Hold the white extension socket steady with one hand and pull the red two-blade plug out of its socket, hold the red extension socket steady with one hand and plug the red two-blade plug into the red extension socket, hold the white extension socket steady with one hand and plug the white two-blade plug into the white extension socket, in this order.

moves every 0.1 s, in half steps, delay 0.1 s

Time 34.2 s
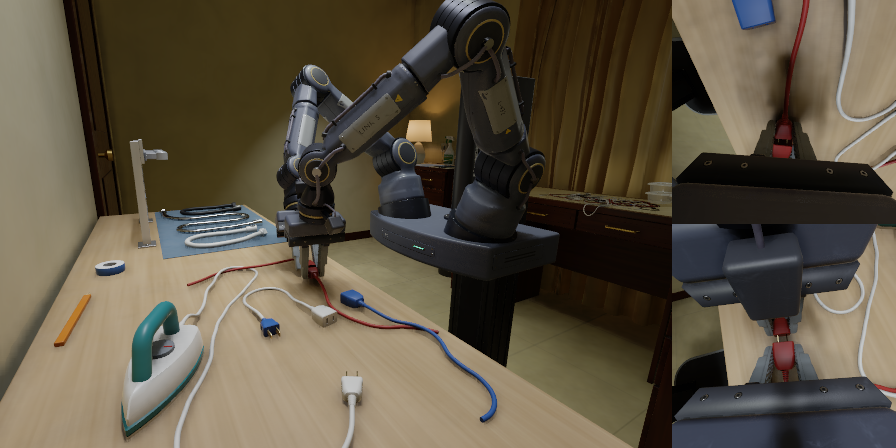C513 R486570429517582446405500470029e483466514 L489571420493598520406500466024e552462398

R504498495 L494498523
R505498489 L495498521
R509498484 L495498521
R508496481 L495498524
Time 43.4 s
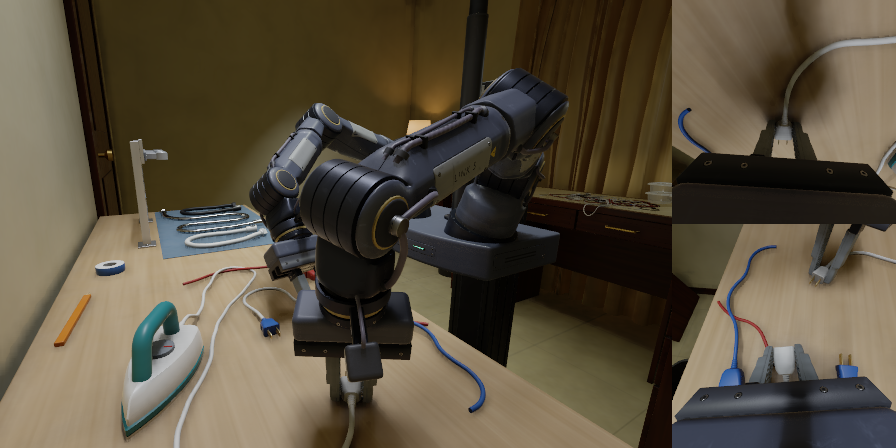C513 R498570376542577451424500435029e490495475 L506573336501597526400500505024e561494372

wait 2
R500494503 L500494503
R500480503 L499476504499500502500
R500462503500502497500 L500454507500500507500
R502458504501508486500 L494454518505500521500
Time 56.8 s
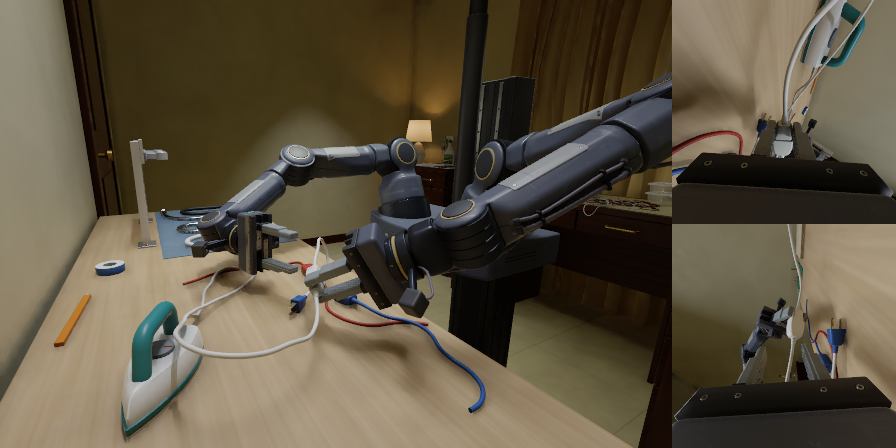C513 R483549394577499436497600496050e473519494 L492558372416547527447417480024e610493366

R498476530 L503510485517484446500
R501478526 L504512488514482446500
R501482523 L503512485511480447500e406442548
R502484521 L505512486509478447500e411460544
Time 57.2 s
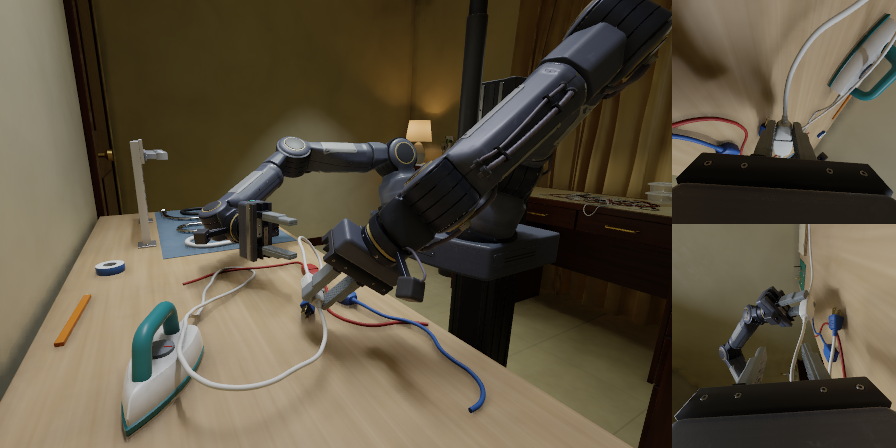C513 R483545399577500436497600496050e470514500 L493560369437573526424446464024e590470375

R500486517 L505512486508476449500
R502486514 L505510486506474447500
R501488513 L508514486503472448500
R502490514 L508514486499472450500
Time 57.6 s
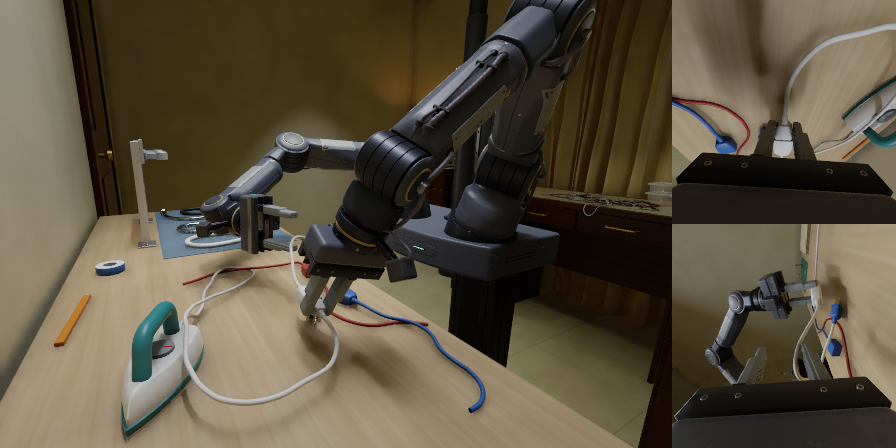C513 R482542402577500436497600496050e469511504 L494563365463590521417478448023e573464384

R502490511 L505520489498476459500
R502490511 L503530492499484470500
R503490510 L504538495498490482500
R500492510 L504536498
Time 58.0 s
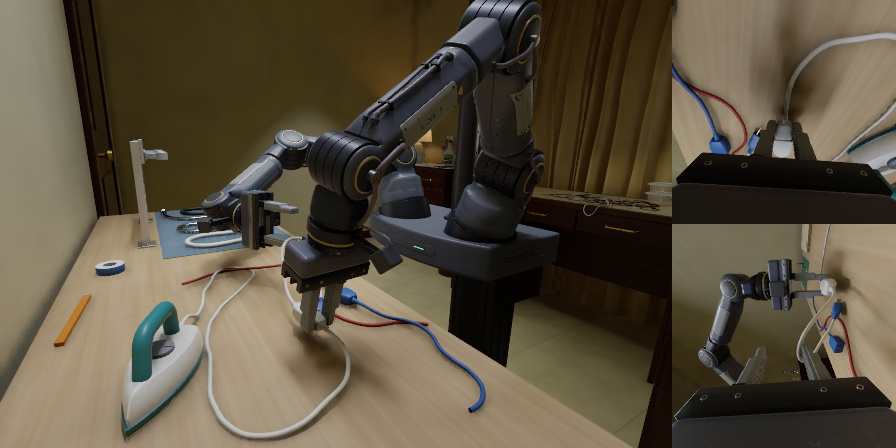C513 R482541404577500436497600496050e468509506 L494568363485597518422500437024e559466389

R501492508 L502524501
hold
R502496504500500500500
hold
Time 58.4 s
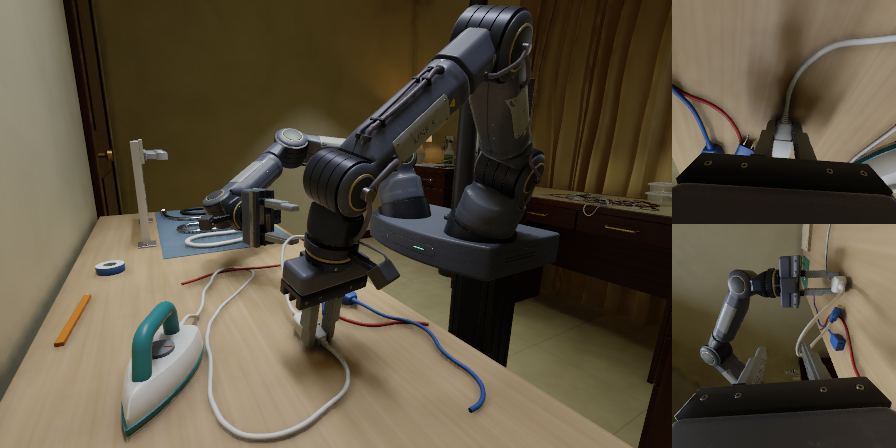C513 R483540405577500436497600496050e468508507 L494572363486598517423500436024e556469388

hold
hold
hold
R503500500
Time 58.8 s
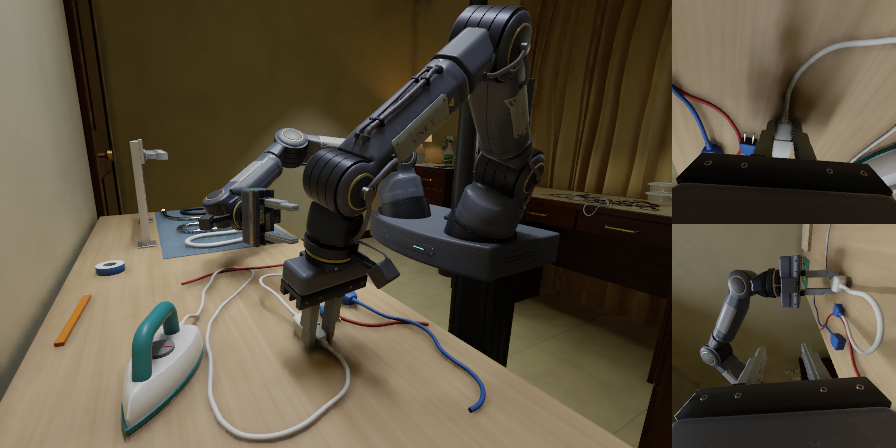C513 R482540405577500436497600496050e468508508 L494572363487598516423500436024e556469388

hold
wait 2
L502502501500500500524
hold
hold
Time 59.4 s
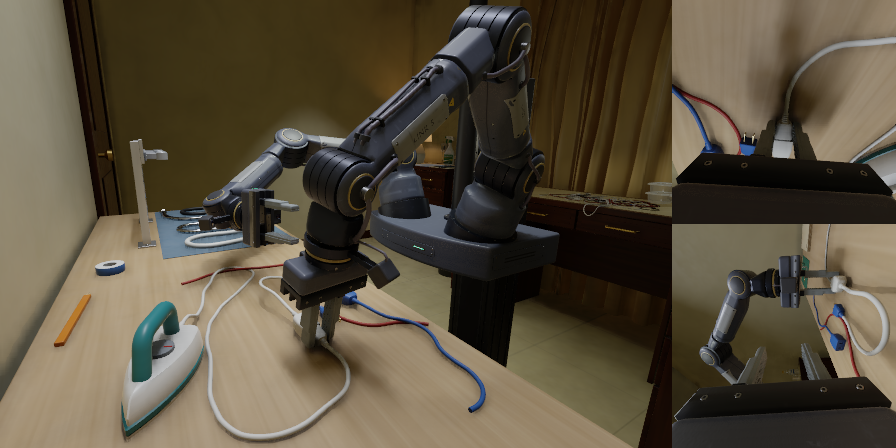C513 R483540405577500436497600496050e468508507 L494572363487598516423500436024e556469388

hold
hold
hold
L502496504
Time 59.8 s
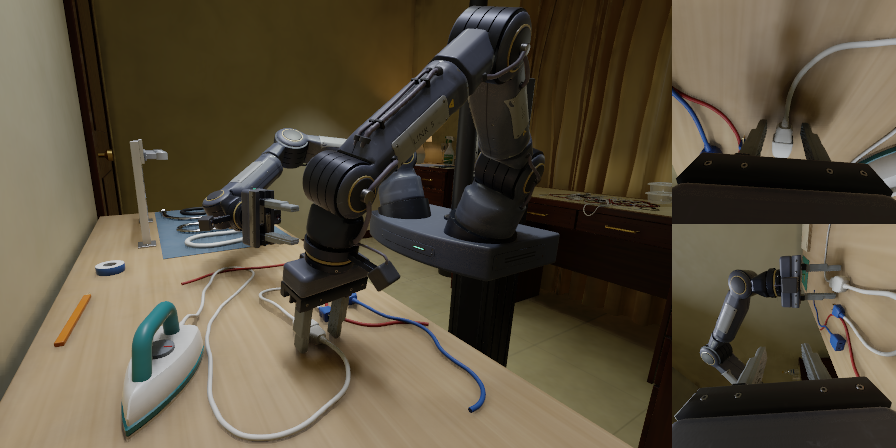C513 R483540405577500436497600496050e468508507 L494573363487598516423500436048e556469388

hold
L500486503
L500466500
L506442499
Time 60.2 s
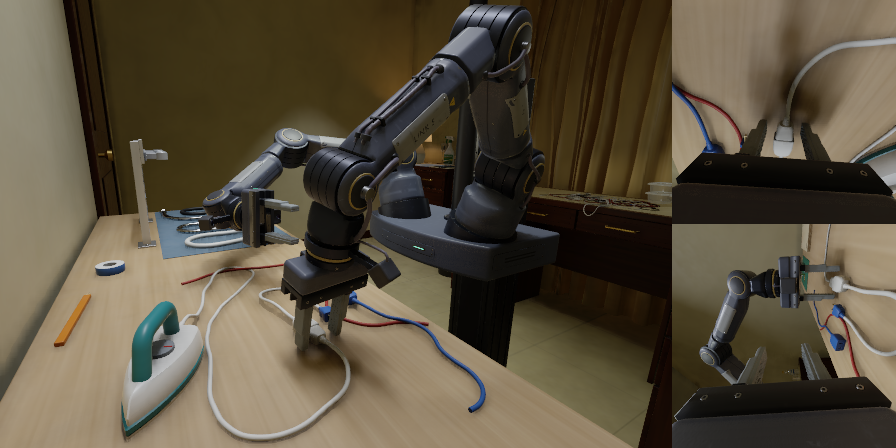C513 R483540405577500436497600496050e468508507 L495571363487598517423500436048e556469388

L513424502
L523410509
L531402512
L534404515
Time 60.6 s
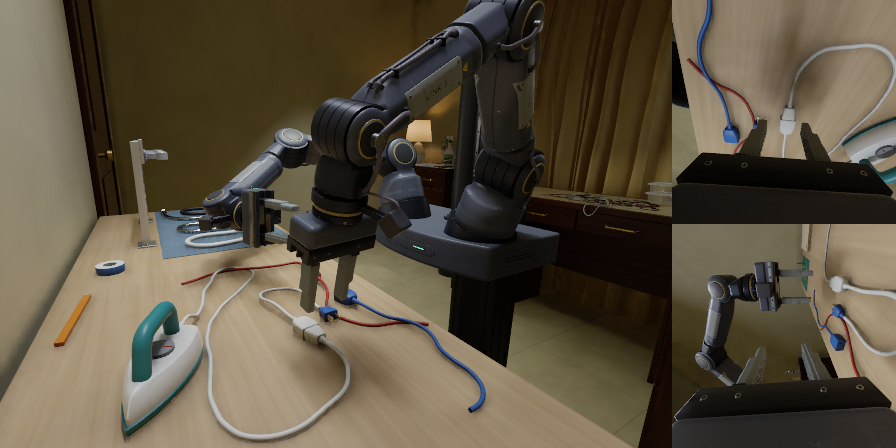C513 R483540405577500436497600496050e468508507 L498555364486598516423500436048e561461392

L531418512
L525434513
L520450510
L514466508
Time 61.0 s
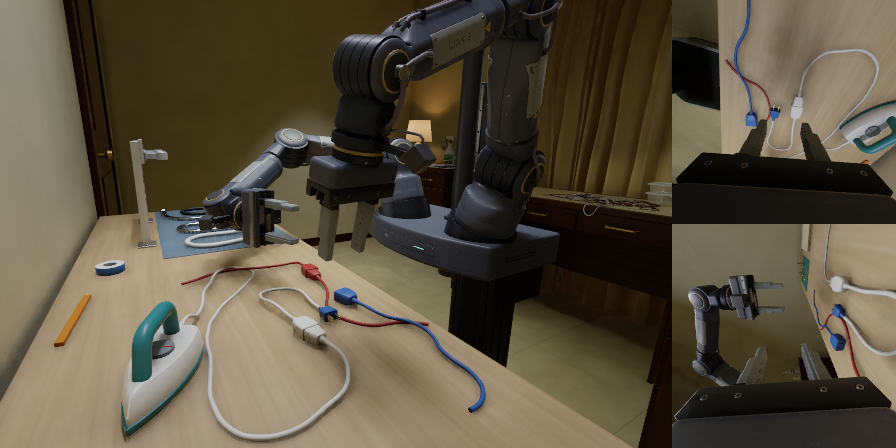C513 R483540405577500436497600496050e468508507 L503540366486598516423500436048e570452398

L508482503
hold
hold
hold
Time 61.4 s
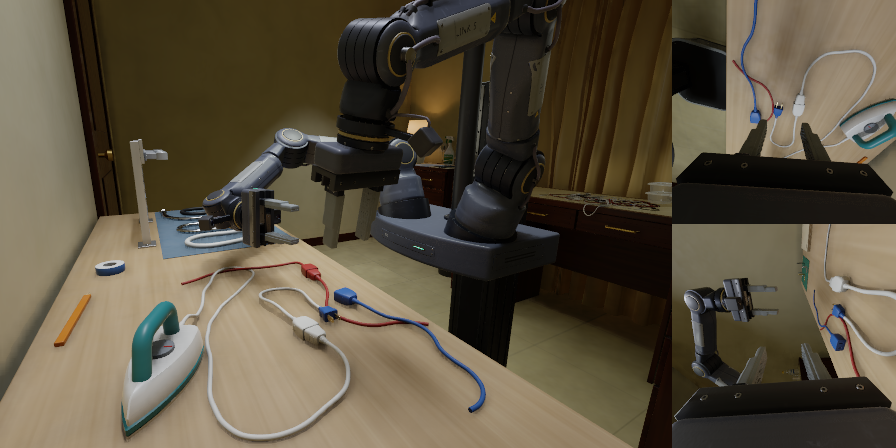C513 R483540405577500436497600496050e468508507 L504537366487598516423500436048e572450399

hold
hold
hold
hold
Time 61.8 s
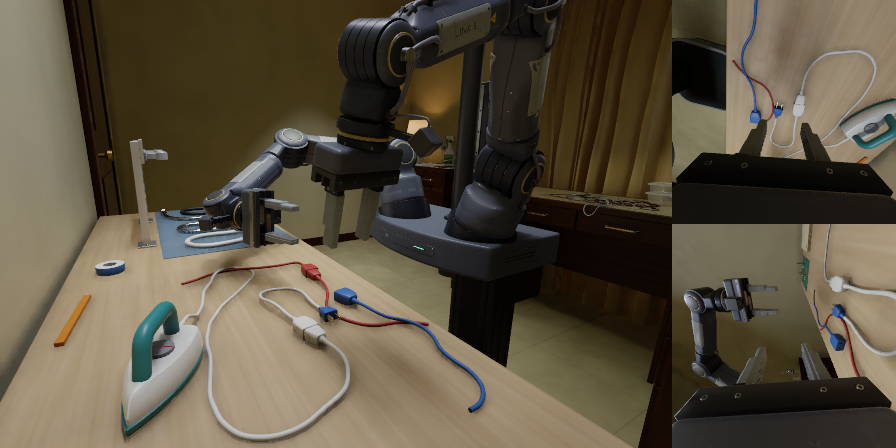C513 R483540405577500436497600496050e468508507 L504537366487598517423500436048e572450399

hold
hold
hold
hold
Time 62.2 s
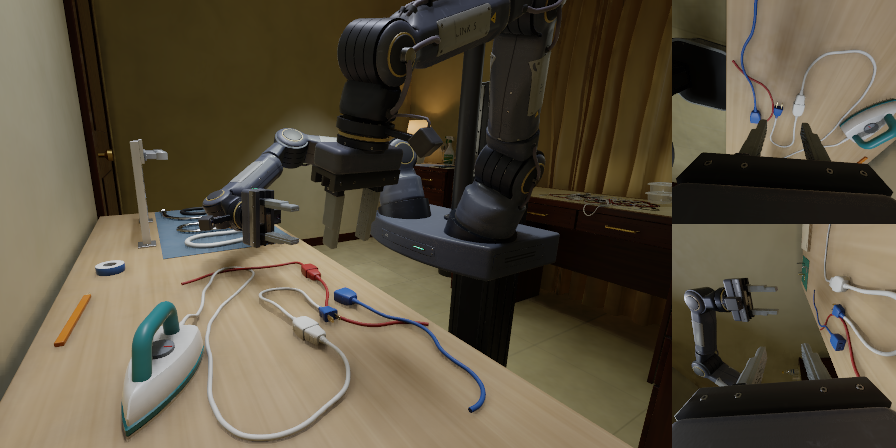C513 R483540405577500436497600496050e468508507 L504537366487598517423500436048e572450399

done
